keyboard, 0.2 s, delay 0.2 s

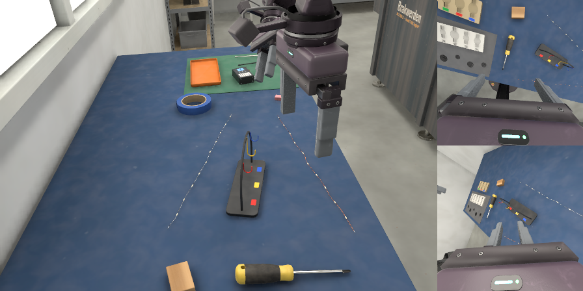R 83 360 835, -25 64 -73, -49 56 67, 33. L 101 276 457, 0 100 0, -22 0 97, 110. Camera 1428, -4 55 83, 100 7 0

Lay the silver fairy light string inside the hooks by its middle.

R> a26 f26 s3 k7 q2 j4
